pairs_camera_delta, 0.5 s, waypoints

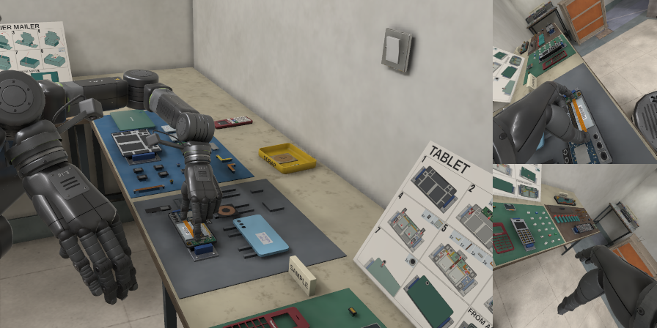R -192 130 650, -3 91 42, 82 26 -52, 96, tips 15 -12 123, 21 106 124, 4 106 125, -13 107 122, -28 104 102. L -126 137 1155, -19 92 34, -40 -39 83, 55, tips 16 0 125, 15 -95 126, 7 -44 71, -10 -40 64, -21 -39 58. Base. Camera 647, 2 -91 -42

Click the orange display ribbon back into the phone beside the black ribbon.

L: position x=+0 y=+1 z=+0 rotation rx=+0.3 ry=-0.2 rz=-0.5 grip=-4 thumb thumb_x=-1 thumb_y=+2 thumb_z=-1 index index_x=+0 index_y=+0 index_z=+0 middle middle_x=+0 middle_y=+0 middle_z=+4 ring ring_x=+0 ring_y=+0 ring_z=+3 little little_x=+0 little_y=+1 little_z=+1 | base forward=+0 left=+0 turn_left=+0.0
